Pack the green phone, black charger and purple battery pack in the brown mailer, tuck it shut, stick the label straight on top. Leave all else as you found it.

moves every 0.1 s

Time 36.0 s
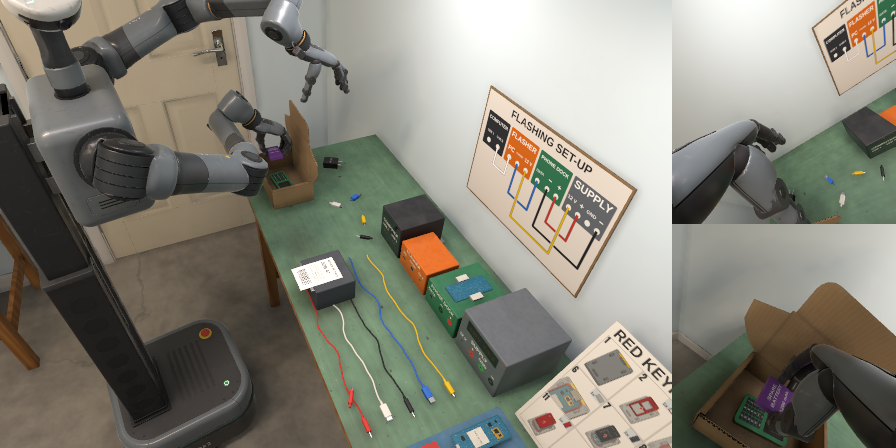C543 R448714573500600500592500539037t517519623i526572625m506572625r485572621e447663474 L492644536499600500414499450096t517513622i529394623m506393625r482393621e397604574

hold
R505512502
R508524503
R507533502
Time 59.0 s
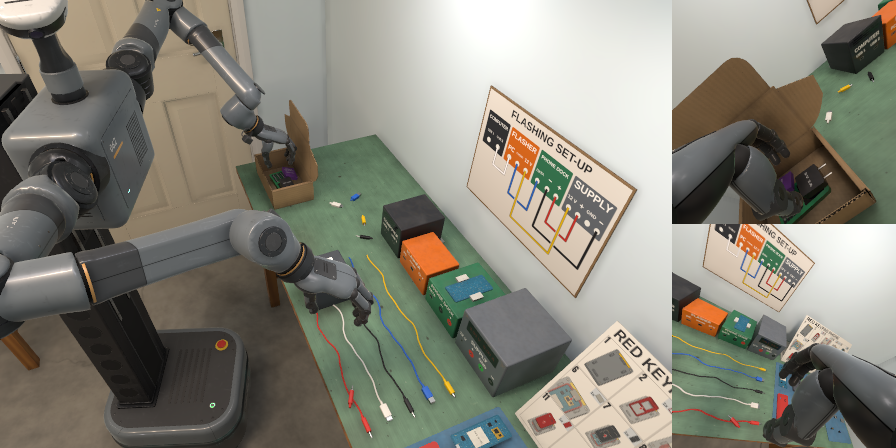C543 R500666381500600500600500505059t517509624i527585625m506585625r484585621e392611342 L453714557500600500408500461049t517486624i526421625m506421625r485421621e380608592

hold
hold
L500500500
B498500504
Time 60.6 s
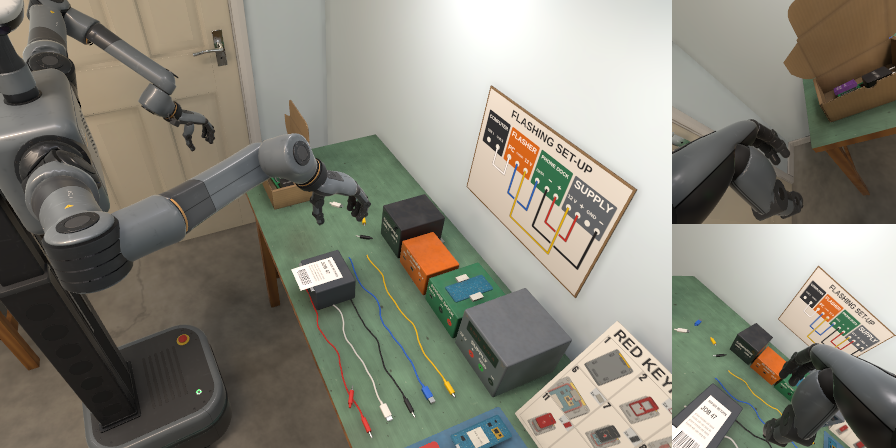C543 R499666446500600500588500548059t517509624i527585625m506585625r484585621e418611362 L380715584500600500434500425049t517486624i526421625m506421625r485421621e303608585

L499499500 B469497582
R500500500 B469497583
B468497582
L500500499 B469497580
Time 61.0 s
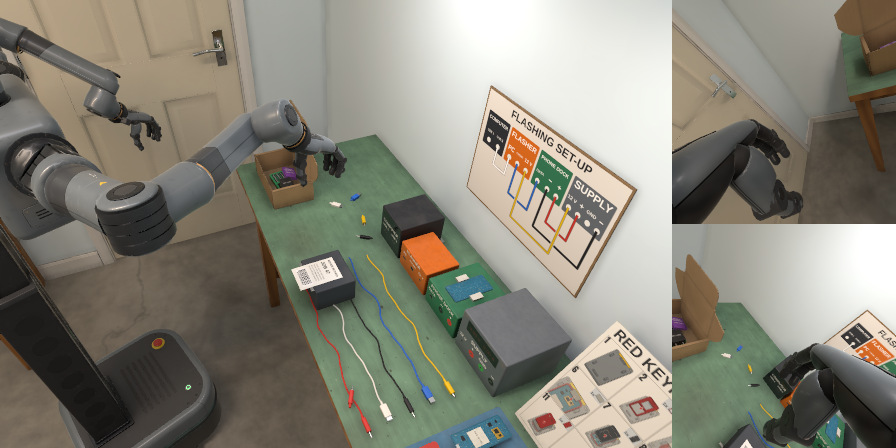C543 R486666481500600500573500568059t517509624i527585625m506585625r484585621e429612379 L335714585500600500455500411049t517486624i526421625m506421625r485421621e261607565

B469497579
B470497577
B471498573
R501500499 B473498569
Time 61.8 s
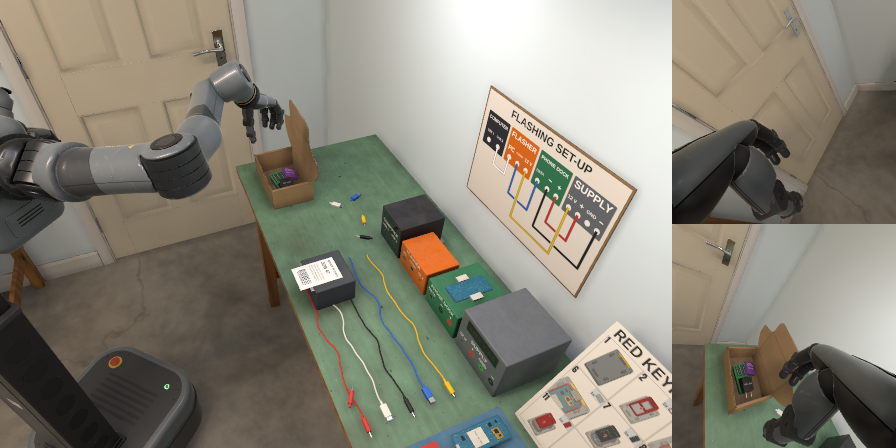C543 R447666526500600500539500592059t517509624i527585625m506585625r484585621e435611411 L267714560500600500495500400049t517486624i526421625m506421625r485421621e206607511

R501500499 B484499540
B487499533
L502500501 B490499527
R501501500 B493499520
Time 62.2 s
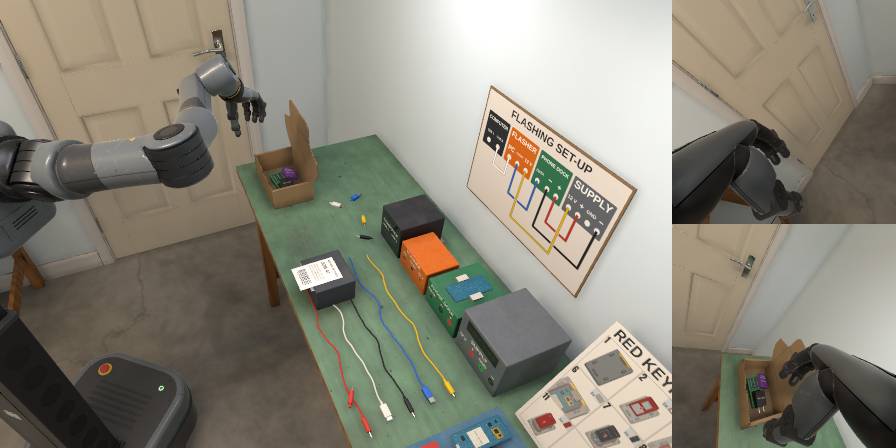C543 R436665533500600501530499595059t517509624i527585625m506585625r484585621e435611419 L254714551500600500504500400049t517486624i526421625m506421625r485421621e197608495

B496499511
R501501500 L501500501 B501499506
B509499508
R502501501 L501500501 B519499516
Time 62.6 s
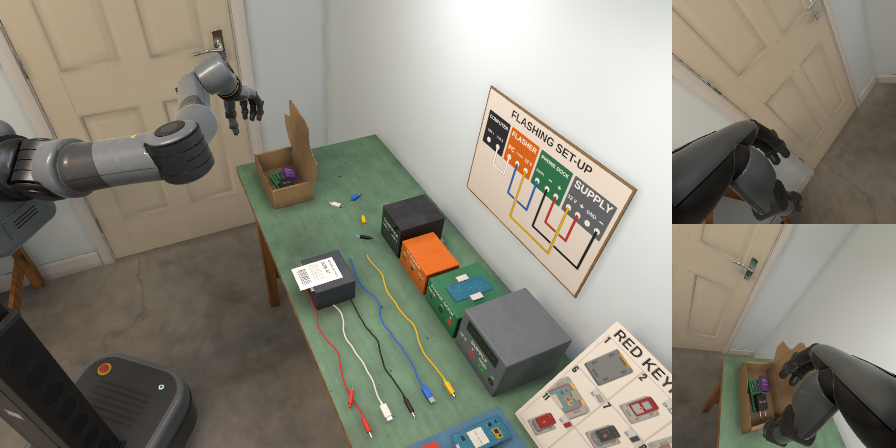C543 R435665535500600501529499596059t517509624i527585625m506585625r484585621e435611421 L253714551500600500505500400049t517486624i526421625m506421625r485421621e196608493

B530500527
R500502505 B540501538
L498502503 B548502544
R498500504 B555502547
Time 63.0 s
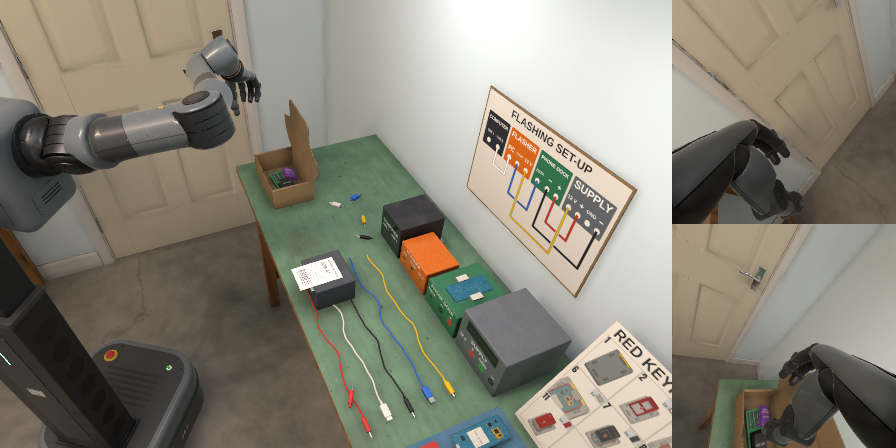C543 R429666566500600501520499598059t517509624i527585625m506585625r484585621e439611447 L246714564500600500515500401049t517486624i526421625m506421625r485421621e195608500

B561503550
B564504552
R500501501 B567504554
B568504552
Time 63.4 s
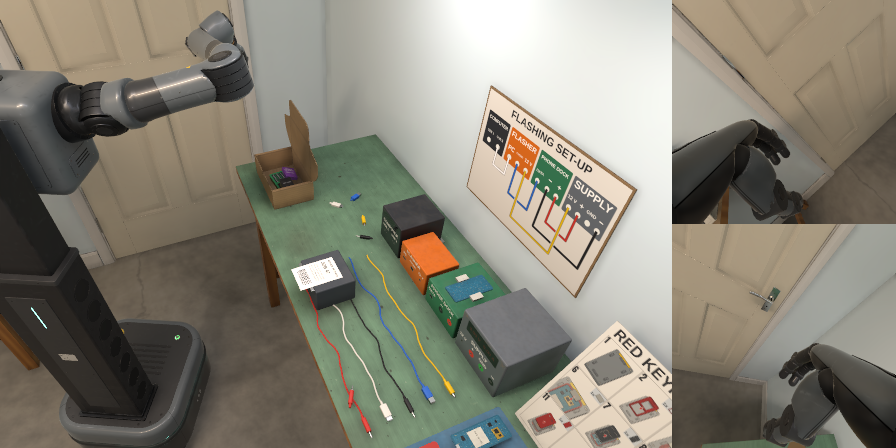C543 R414666610500600500506500600059t517509624i527585625m506585625r484585621e441611493 L234714581500600500529500404049t517486624i526421625m506421625r485421621e192608509

B567504551
B563504549
R499499499 B558504543
B551503536
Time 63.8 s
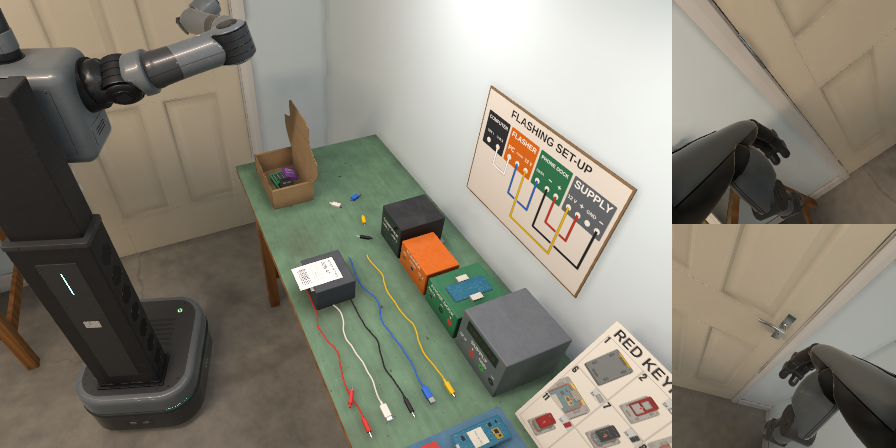C543 R393666650500600500491500600059t517509624i527585625m506585625r484585621e437611539 L219715596500600500542500409049t517486624i526421625m506421625r485421621e188608519

B543503529
B534502522
L501499498 B524502514
R502498496 L502499499 B513502506
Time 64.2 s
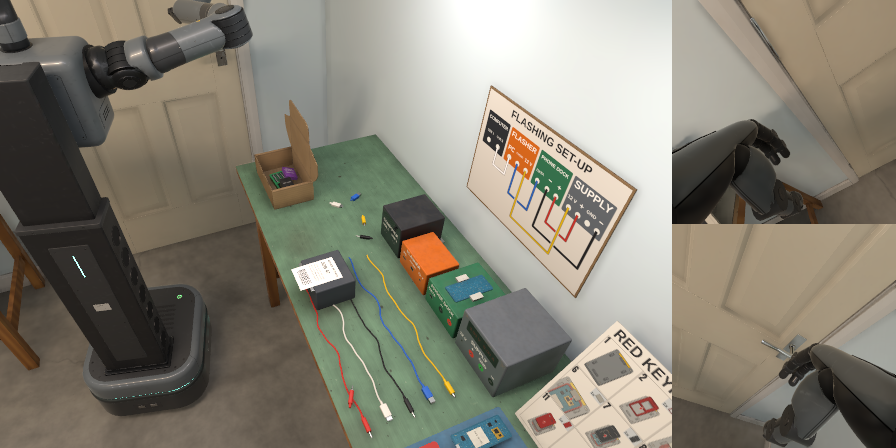C543 R381666668500600500485500599059t517509624i527585625m506585625r484585621e432611564 L211715603500600500548500412049t517486624i526421625m506421625r485421621e185608524

B504502499
R502498496 L501498497 B500502492
B500502485
B500502476
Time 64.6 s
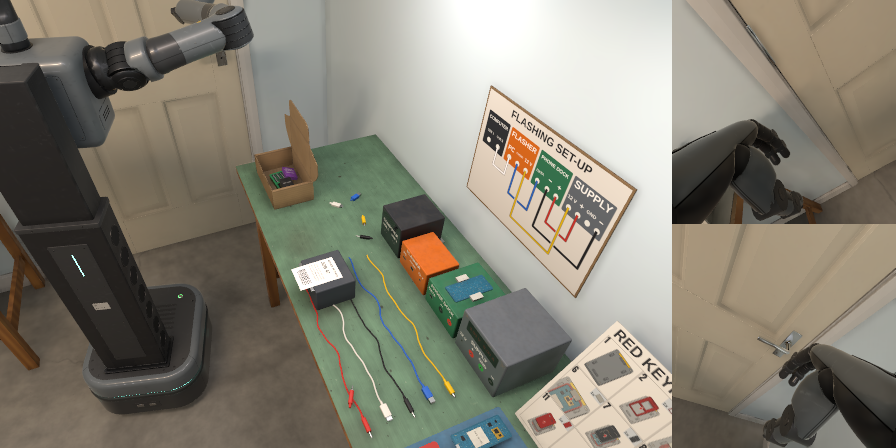C543 R387665665500600501488499599059t517509624i527585625m506585625r484585621e432611562 L214714605500600500546500411049t517486624i526421625m506421625r485421621e185608528

R501501502 B500502467
L501500502 B500502458
B500502451
R501500498 B500502444
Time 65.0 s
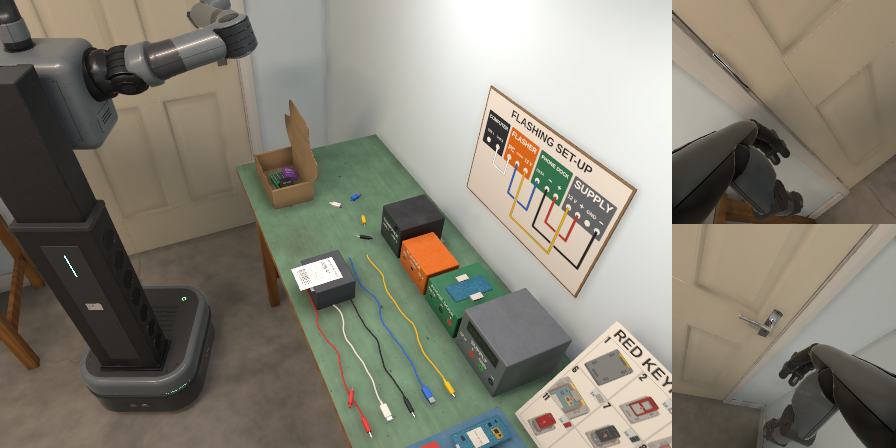C543 R406666654500600500501500600059t517509624i527585625m506585625r484585621e437610547 L227714618500600500533500406049t517486624i526421625m506421625r485421621e187608544

R501500498 B500502439
B500502433
L500500501 B500502428
L501500500 B501502424
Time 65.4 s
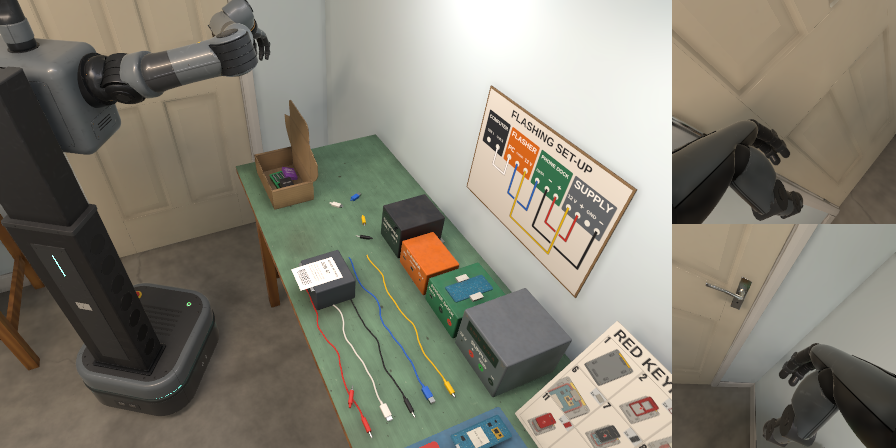C543 R429666635500600500519500598059t517509624i527585625m506585625r484585621e441610521 L247714631500600500516500401049t517486624i526421625m506421625r485421621e195608568

R501500499 B501502420
B501502418
L500500500 B501502416
B501502417
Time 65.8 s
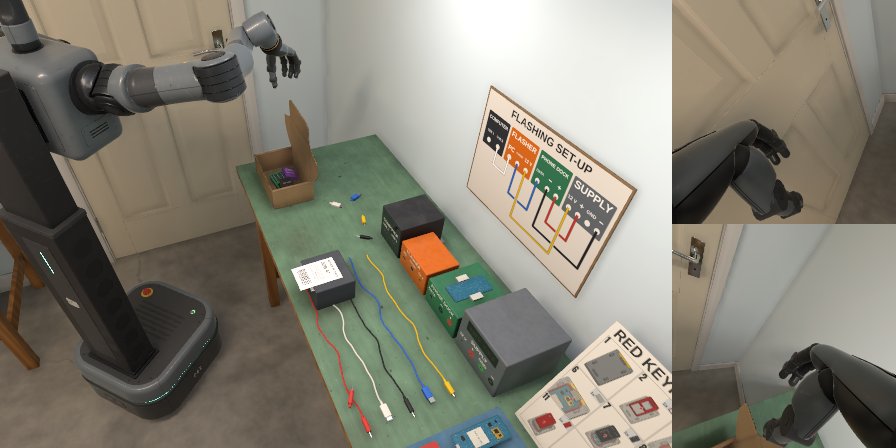C543 R455666603500600500542500591059t517509624i527585625m506585625r484585621e439610489 L277714644500600500492500400049t517486624i526421625m506421625r485421621e212608595

B501502417
B501502420
B501502423
B501502427
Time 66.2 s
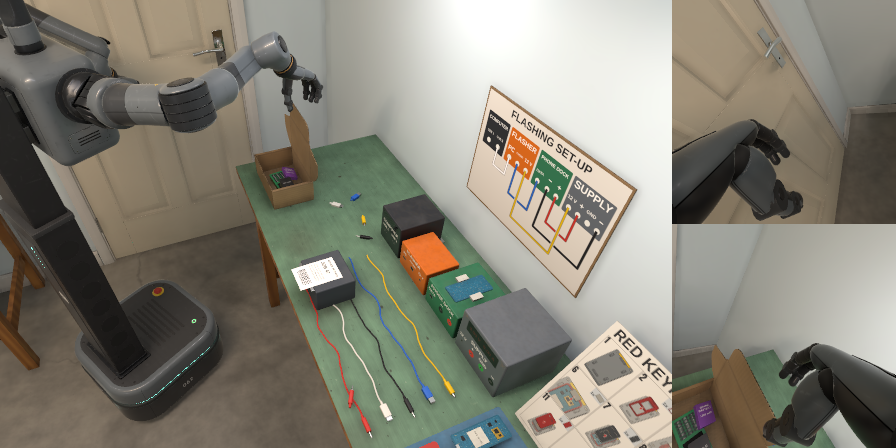C543 R473666560500600500565500576059t517509624i527585625m506585625r484585621e428610459 L313714648500600500465500406049t517486624i526421625m506421625r485421621e234608616

B501502432
B502502437
B502502443
B502502450
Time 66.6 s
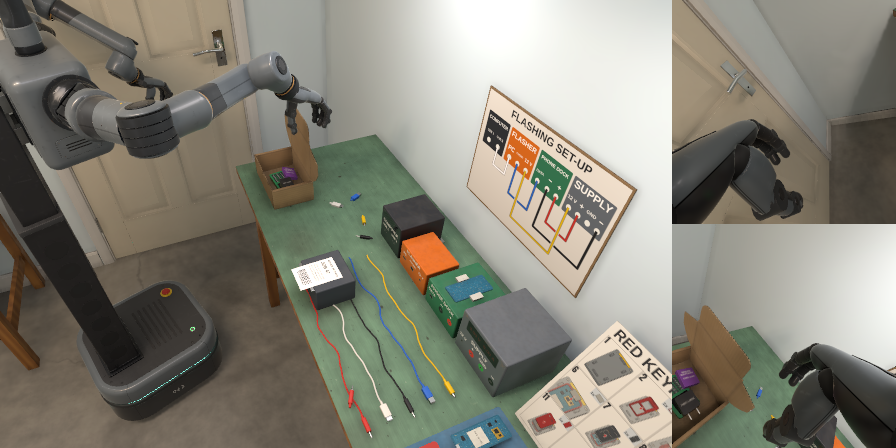C543 R479666530500600501578500563059t517509624i527585625m506585625r484585621e416610438 L337714645500600500449500414049t517486624i526421625m506421625r485421621e255608629

R500500501 L499500501 B502503457
B502503466
R499499502 B502503473
L499500500 B502503481
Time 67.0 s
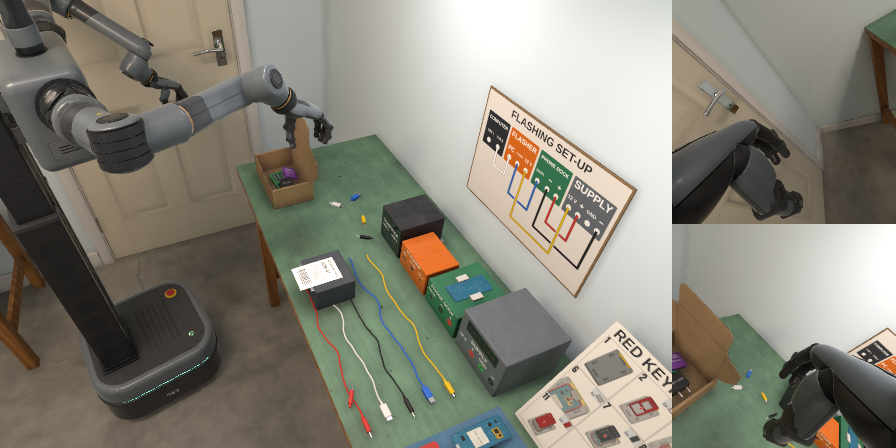C543 R480666515500600501583500555059t517509624i527585625m506585625r484585621e407610427 L349714643500600500441500419049t517486624i526421625m506421625r485421621e268608635

B502503491
R500500501 L499500500
hold
hold
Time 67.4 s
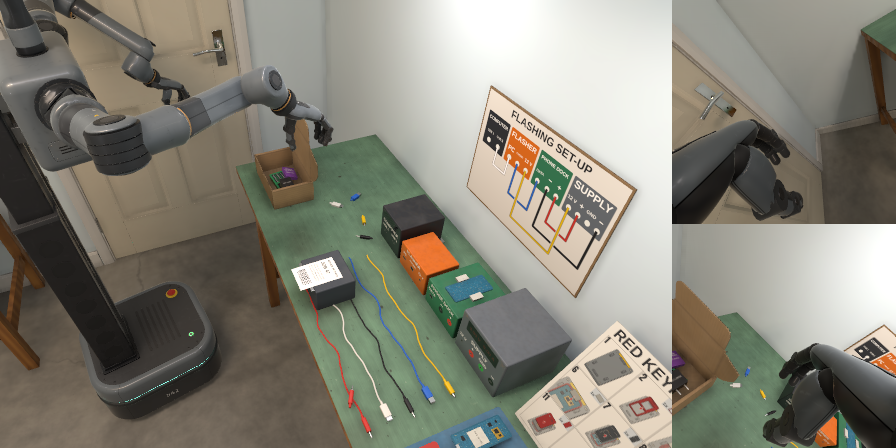C543 R480666513500600500584500554059t517509624i527585625m506585625r484585621e406611426 L351714642500600500440500420049t517486624i526421625m506421625r485421621e270608635

hold
R500500500500499500500t500501500i500499500m500499500 L502499499i500501500m500501500 B500500500
R501502502501495498500t500507500i499494500m500494500r501494500 L515496496498502498500t500495500i500505500m500506500r500505500
R501505504502489496500t500512500i499488500m500488500r501488500 L530492493496503497500
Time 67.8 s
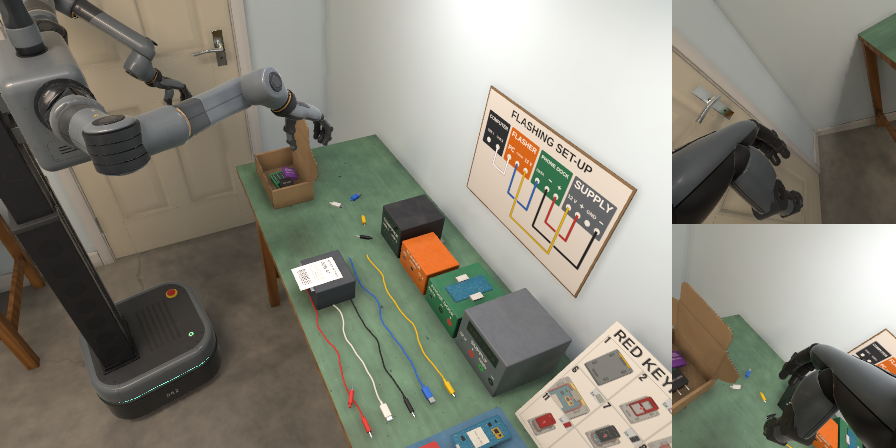C543 R480666513502600502581497558053t517512624i527581625m506581625r484582621e406611425 L355713641502600498438500421044t517484624i526424625m506424625r485423621e271608636

R502507505502485495500t500511500i499488500m500488500r501488500 L541489490494504496500t500495500i499505500m500506500r500505500
R503508506502483494500t500506500i500497500m500499500r501494500 L548488488493505495500t500496500i500505500m500505500r500505500
R503508506502482494500t500499500i500499500m500499500 L550487487493505494500t500496500
R501509505503482494500t500499500i500499500m500499500r500498500 L551486486493505494500t500496500r500503500
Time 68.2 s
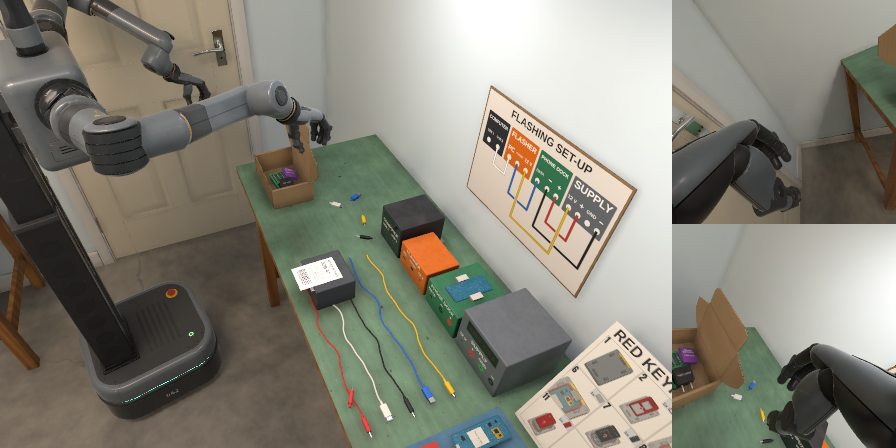C543 R481670516510599506563489577039t517519624i526574625m506575625r485573621e405611425 L376708636509599488433497426033t517479624i526429625m506430625r485429621e282609641

R501508505503482494500t500508498i499493499m500495499 L549487487493505494500t500499500i500502500
R502507505503482494500t500502500i500498500m500498500 L549487487493505494500t500494499i500504499m500502499e531501506
R502508506503482494500t500505500i500497500m500498500 L549487488494505494500t500499500i500501500m500500499e533501504
R502508506502482494500t500498501i500502501m500500501 L549487488494505494500i500499500e531503503
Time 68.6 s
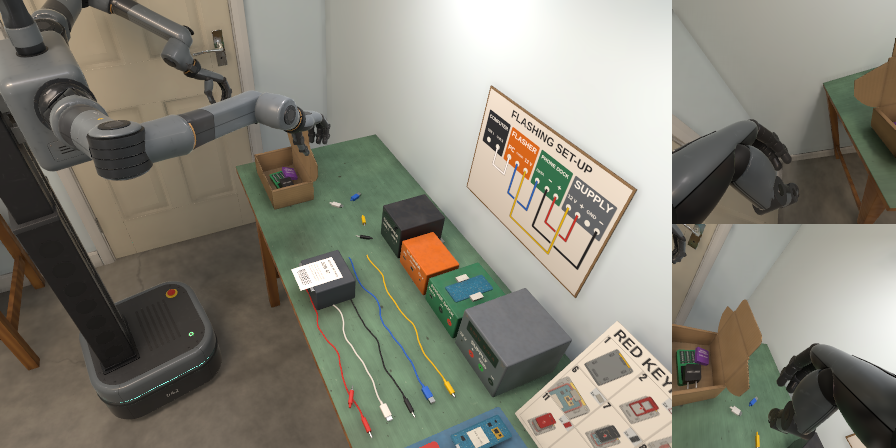C543 R482673518516598514542481589032t517523623i526570625m506572624r485571621e406613425 L395703631514597479428496431027t517475623i525432624m506431624r485430621e296610643

R502508506502482494500i500501500 L549488487493505494500m500499500e532504501
R502508506503482494500 L549488486493505494500
R502508506503482494500 L549489486493505493500
R502507505502482493500m500500499 L549491486493505493500
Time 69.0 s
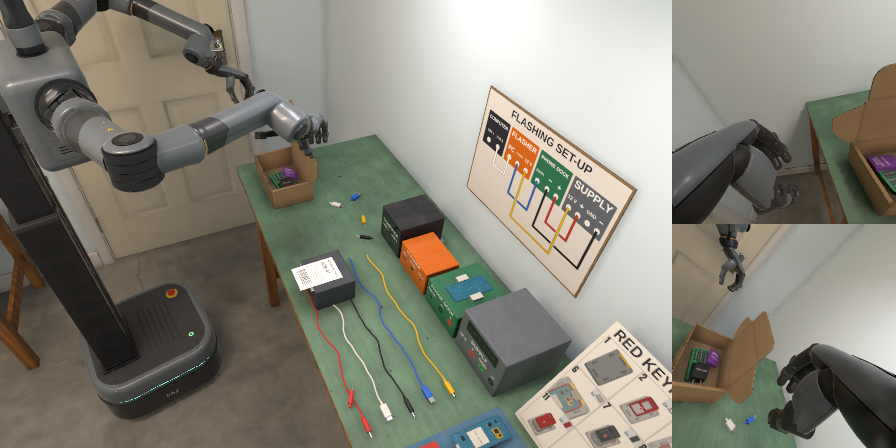C543 R483676522520595523511474596033t517522624i526571625m506572625r485571621e409620427 L420697624522592466422495438030t517477624i526430625m506430624r485430621e311613643

R502508505502482493500 L549494485494504493500
R503508506502482494500 L548495483494504493500
R503509506502482494500 L547496483494504493500
R503508506503482494500 L546498484494504493500
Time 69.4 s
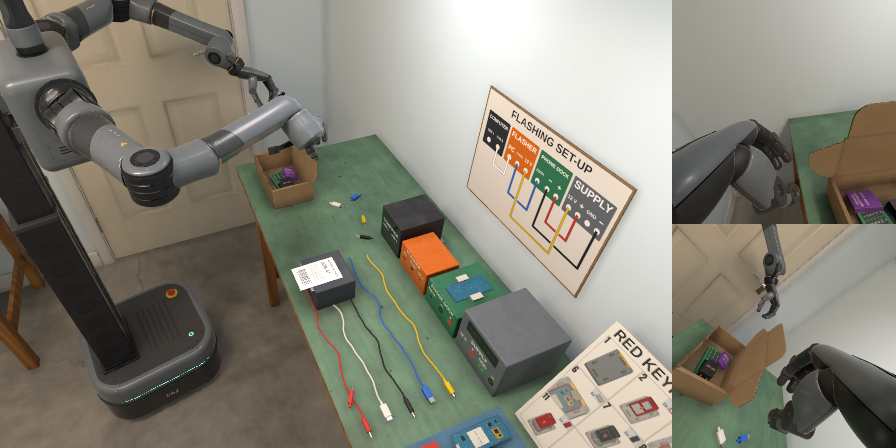C543 R484680525522592533483471594033t517522624i526571625m506572624r485571621e413631430 L442695616528586457418498443030t517477624i526430625m506430624r485430621e326621641

R502508505503482494500 L539498486495503494500
R502508505502482494500 L529499490496502495500
R502508505502482493500 L515499495
R502508505502482494500e511512519 L503501499
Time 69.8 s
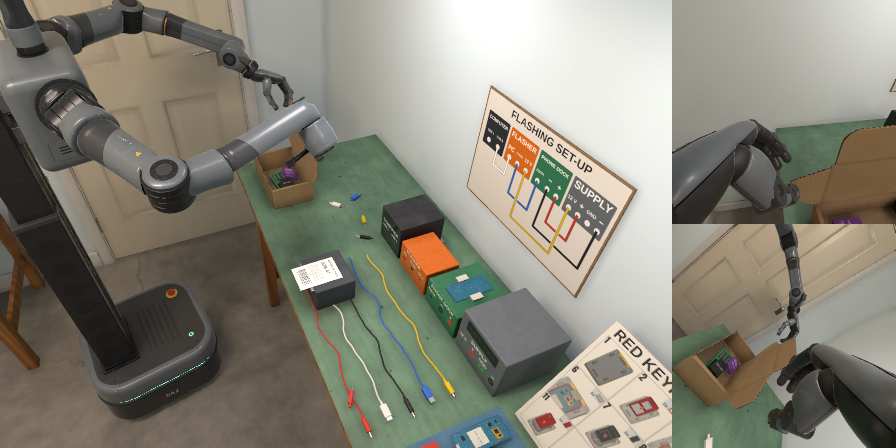C543 R485683527520588542455470584033t517522624i526571625m506572624r485571621e417641437 L453694612531582452416500446030t517477624i526430625m506430624r485430621e334629637

R501508505502482494500 L499500501500500499500
R501508505503482494500
R501509505502483493500
R501509504502484491500
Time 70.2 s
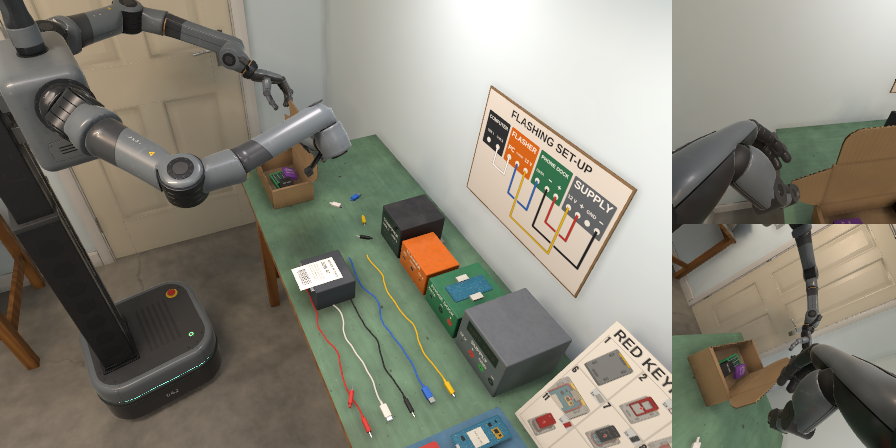C543 R486686529517585550434472570033t517522624i526571625m506572624r485571621e422646446 L452694613531582452416500446030t517477624i526430625m506430624r485430621e334629637

R501509503502485490500
R500509503502485489500
R499509504502486488500
R499510503501486487500
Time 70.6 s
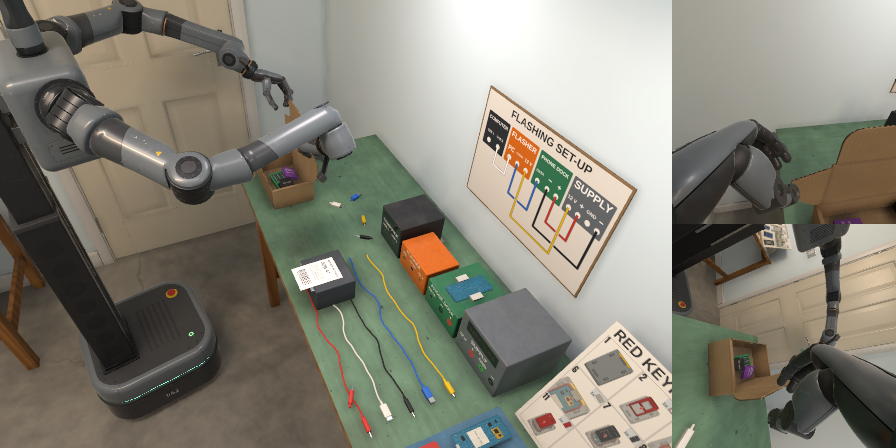C543 R486690531518580557416482552033t517522624i526571625m506572624r485571621e424649451 L452694613531582452416500446030t517477624i526430625m506430624r485430621e334629637

R500510503501486488500
R500509502502486489500
R499508502502488490500
R499506501501492492500
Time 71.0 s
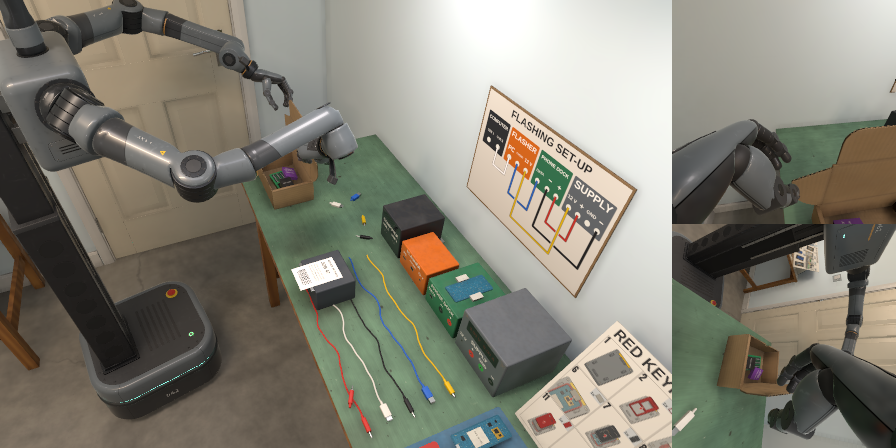C543 R486695532520575563405498532033t517522624i526571625m506572624r485571621e425650455 L452694613531582452416500446030t517477624i526430625m506430624r485430621e334629637

R499503501500495496500
hold
hold
hold
R500500500
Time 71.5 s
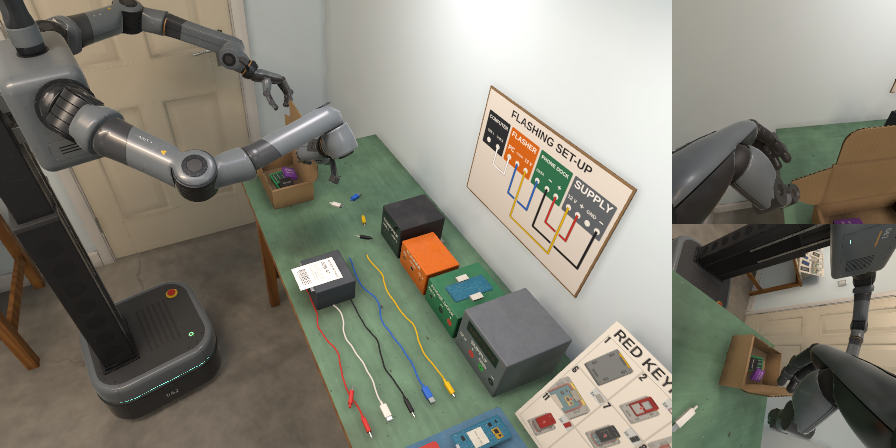C543 R486695533519574564404500529033t517522624i526571625m506572624r485571621e425650456 L452694613531582452416500446030t517477624i526430625m506430624r485430621e334629637

Re497511504
Re494520508
Re493522510
Re494521512
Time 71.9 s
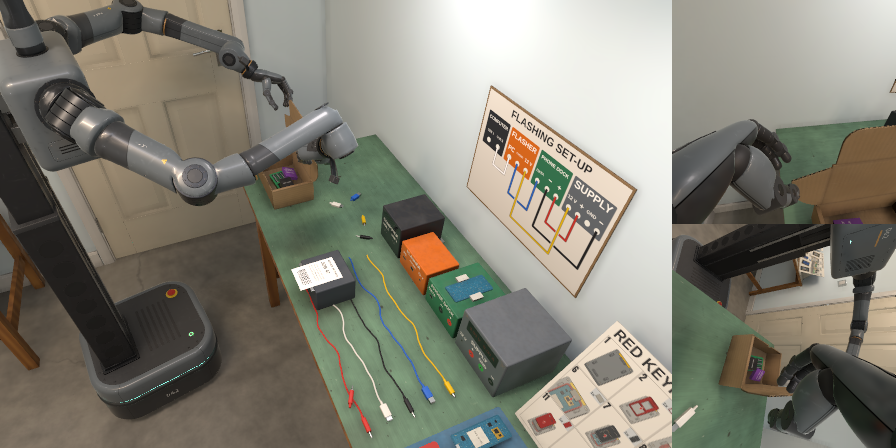C543 R486695532519574564404500529033t517522624i526571625m506572624r485571621e423657459 L452694613531582452416500446030t517477624i526430625m506430624r485430621e334629637

Re494521515
Re494519517
hold
hold
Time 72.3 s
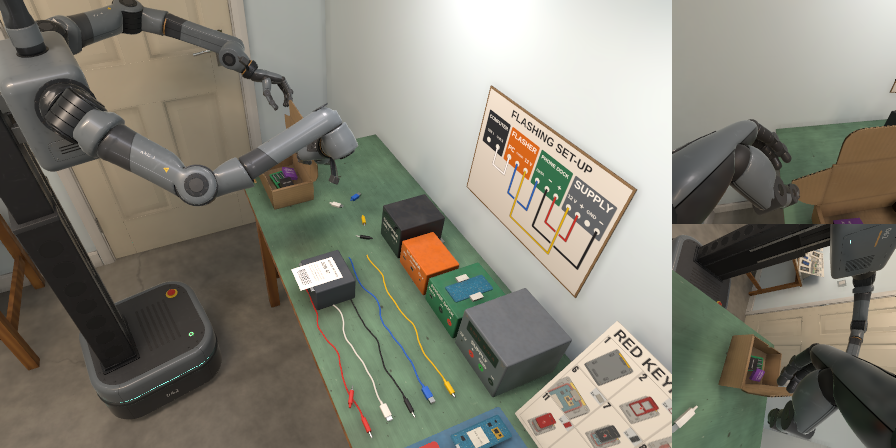C543 R486695532519574564404500529033t517522624i526571625m506572624r485571621e421664465 L452694613531582452416500446030t517477624i526430625m506430624r485430621e334629637

R500500500e498503503 L500500499
Re498503503
hold
R499501501 L501501500
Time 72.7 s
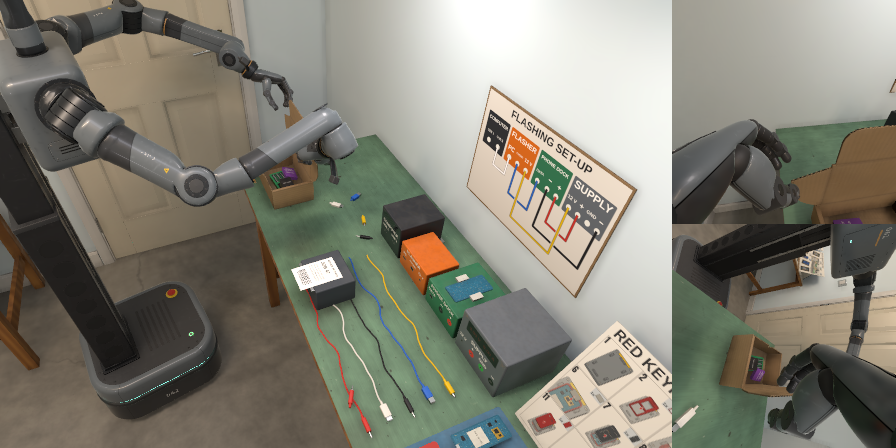C543 R486695532520574564404500529033t517522624i526571625m506572624r485571621e421665465 L452694612531582452416500446030t517477624i526430625m506430624r485430621e334629637

R498508506500501500500 L505506495
R498516511t500503500i500498500m500499500r500497500 L510513490500501500500t500498500i500502500m500501500r500502500
R497520514500501500500t500506500i500495500m500496500r500495500 L510518488t500495500i500505500m500504500r500505500
R496520513r500495500 L507518489
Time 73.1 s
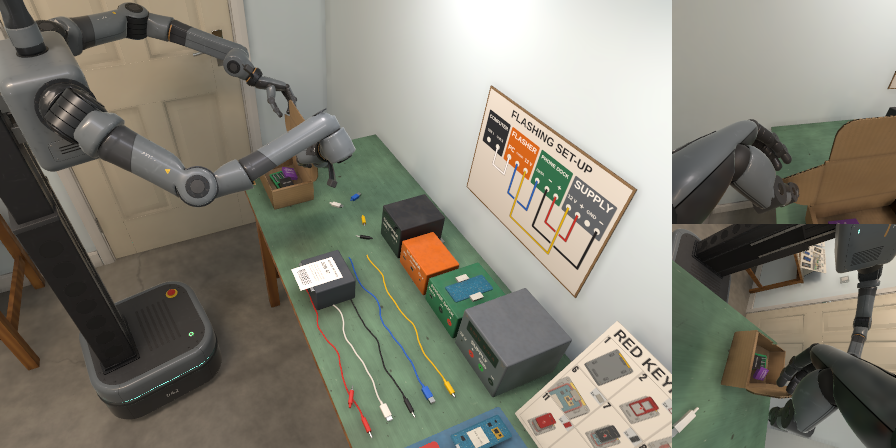C543 R485701536520574564405500531029t517525624i526569625m506570624r485569621e420667467 L456699609530582451415500447027t517475624i525432625m506431624r486432621e338632635

R495517511t500505500i500495500m500496500r500495500 L504515490t500495500i499505500m500504500r500505500
R495519508t500504500i500495500m500496500r500499502 L503512492t500496500i499505500m500504500r500505500
R497519505t500502500i500495500m500496500r500502504 L504508496500499500500t500496500i499505500m500504500r500505500
Rt500500499i500495500m500496500r500504505 L504505500t500496500i499506500m500504500r500505500
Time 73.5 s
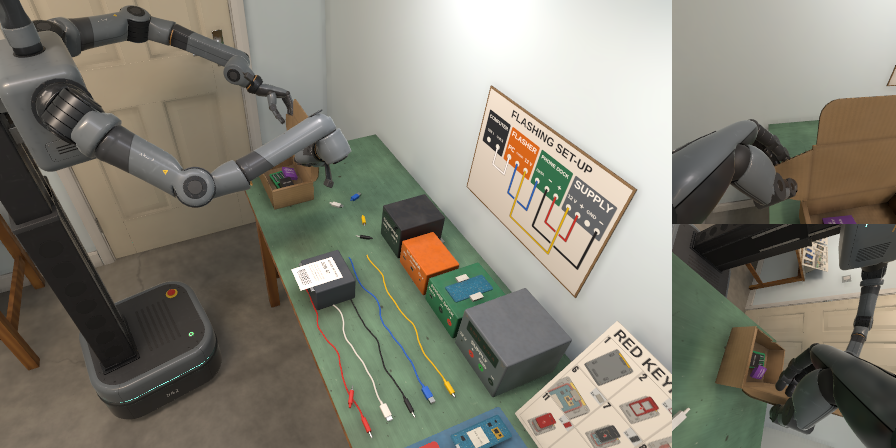C543 R483702540522572566405501531020t517527624i525562625m506565624r487553616e419669469 L456704605531582452416501446015t517469624i525438625m506437624r486438621e341634633

Ri500495500m500496500r500505505 L503503501500498501500t500496500i499506500m500504500r500499500
R500518499i500495500m500496500r500505505 L502503500t500496500i500501499m500504500r500498500
R496517498t500502500i500495500m500496500r500505506 L501502498500496501500t500496500i500499499m500504500
R493517497t500502500i500495500m500496500 L499502497500492501500t500496500m500505500e509474496
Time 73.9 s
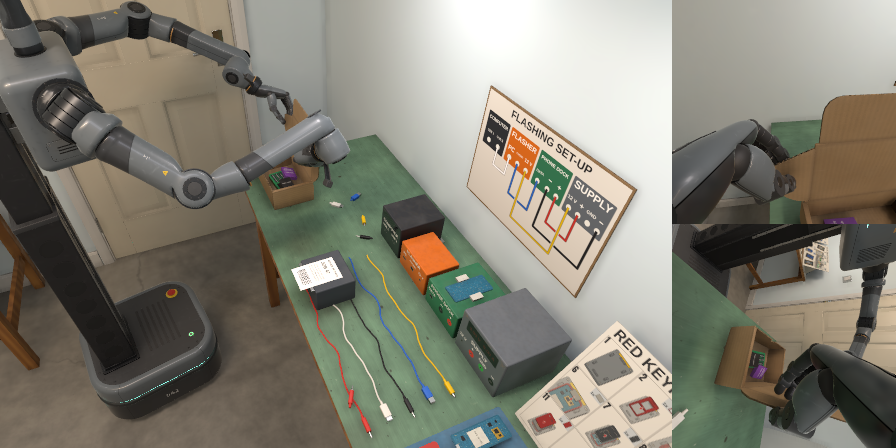C543 R482702540522572566405501531018t516524624i524557625m506560624r487548615e418669468 L456704605533582453419500442007t517464624i525440624m506441625r486437621e342631632

R491517497i499495500m500496500r500506506 L497501496500488500500t500496500m500499500
R490517498i500495500m500496501r500506506 L496502496500484500500t500496500m500499500
R490517500m500495500 L496501496500482500500t500496500i500499500
R491517501m500495500r500506507 L496501495500481500500t500498499i500501500m500502499r500501500
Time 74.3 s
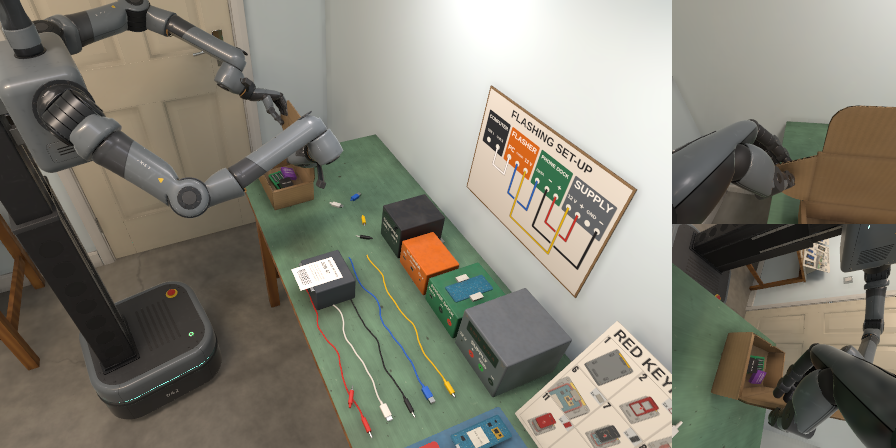C543 R478703539522572566405501531015t516522624i524552625m506555625r487545614e415673464 L453704603542582461432500427005t517461624i525440624m506439625r486437621e343625632

R492517503497503503500t501513498i500495498m500498499r500504507 L497501494500481500500t501489495i499506498m500506498r500502499
R492517504497507503500t502523495i499491496m500498498r500505508 L498501493500481501500t503480491i499512496m500509496r500504499
R492516505497511503500t504532490i499487493m500496496 L499501491500481501500t503477489i499512495m500510496r500505498
R492516505497516503500t504529490i499490495m500496497 L499501490499482500500t504480491m500511496
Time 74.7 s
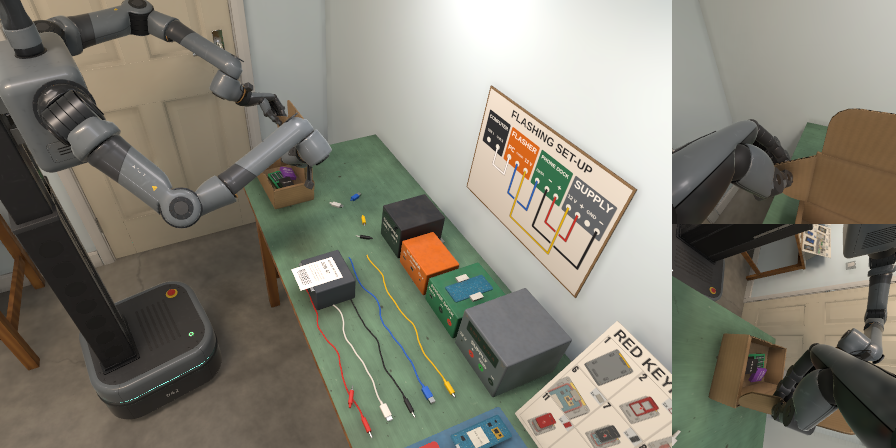C543 R474703540531572562410502543000t516531623i523545622m506550622r488537613e410677460 L451704600552582476457501410000t516457622i524445623m506440625r486437621e346627630

R492516506498518504500t504526491i499491497m500495499r499510508 L499502490499482500500i499508497
R492515507498518504500i499490496m500497500e480511489 L500502490499482501500m500510496r500503499
R493513507498518503500t504525491i499488495m500497500 L501501490499482501500t504480491
R493513507498518503500i499487494 L501501490500481501500
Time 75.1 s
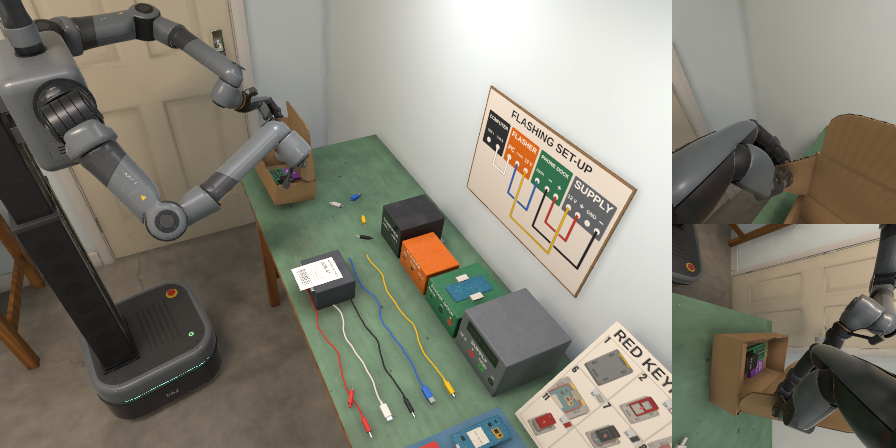C543 R472704542546572552424501565000t515532623i523545623m506547622r488536613e402682454 L450704597557582490482500402000t516458622i524445623m506441625r486438620e352630624

R493512508498518503500 L501501489500481500500
R494512509498518503500 L502501489499482500500
R494512509499518503500 L503501489499482501500
R494512510499518503500 L503502489499482501500
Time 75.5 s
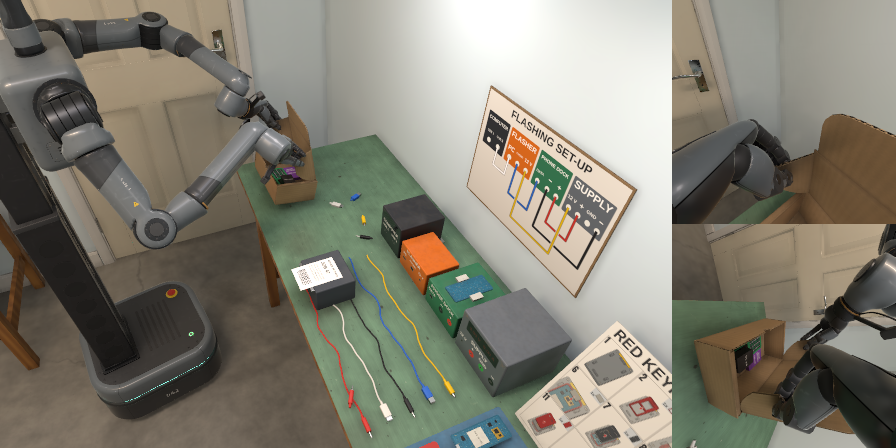C543 R469704544557572540442501582000t515532623i523545623m506547622r488535612e394687453 L450704594558582504506501400000t516457622i524445623m506441625r486439620e359633615

R496511510499517503500 L504501489499482501500
R496511510499517503500 L505501489499482501500i499509496m500510495
R496512510499518503500 L505501490499482501500
R496512510499517503500 L505502490499482500500
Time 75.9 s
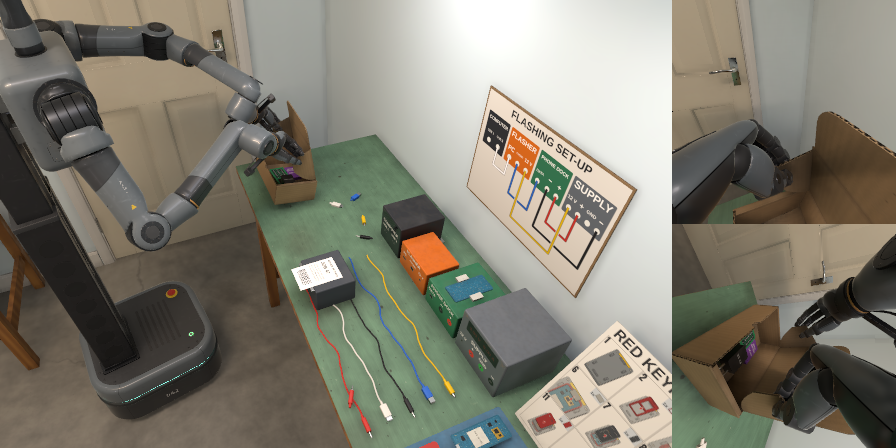C543 R468704548566572522469500595000t515532623i523545623m506547622r488534612e387691456 L451704591554581521535501406000t517457622i524444623m506441625r486440620e366636603

R494514507500512499500 L500504491500488497500
R491518501502504494500 L493506492502495494500e502498495
R488522497504500491500 L489508493503499492500e500494502
R487524496505499489500 L487510493503500491500e500497502
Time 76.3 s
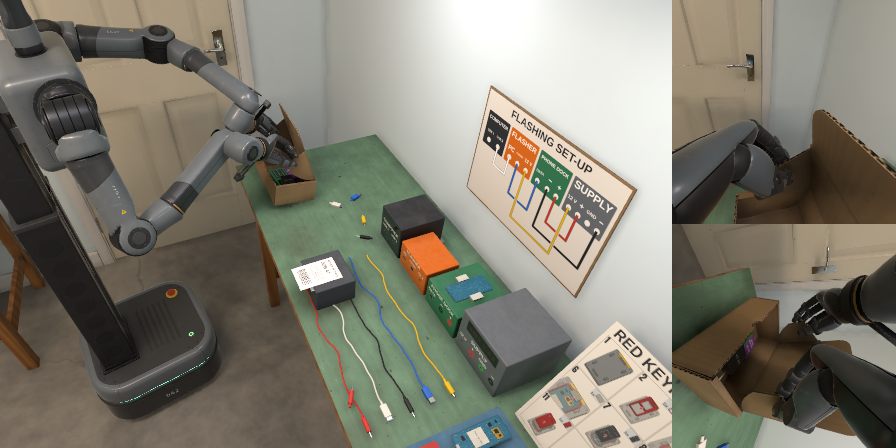C543 R464706547576561521476497597000t515532623i523546623m506547622r488534612e377696456 L448707588561574528543500410000t517457622i524443623m506442625r486440620e368637599

R488526496505499488500 L487513493504500490500
R489527497505499487500 L488514494504500489500
R490528498505500487500 L489516494504500489500e501502495
R490528498505500488500 L490516494504500490500e503503490
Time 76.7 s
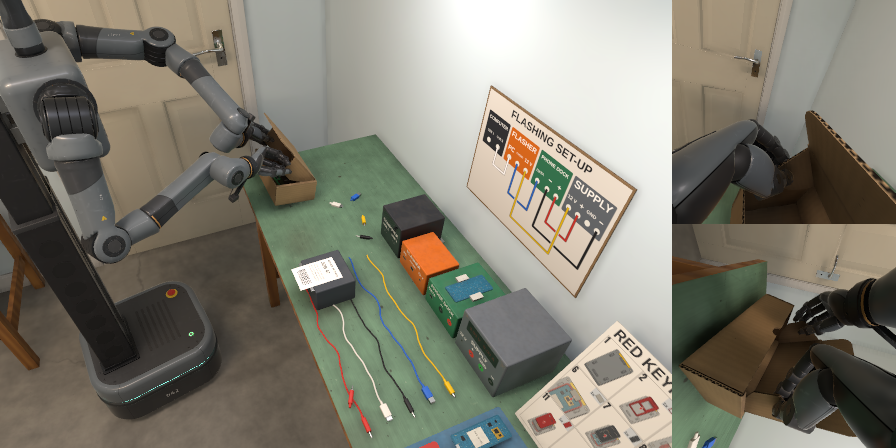C543 R460712546588540525475494597000t515532623i523546623m506546622r488534612e362697452 L443712586573560533542499409000t517457622i524443623m506442625r486440620e368638598

R492527498504499489500 L491516494504500491500
R493526499504499490500 L492516495503500491500e502509489
R496522500503499494500 L495512497502500494500t504481492i499512496
hold
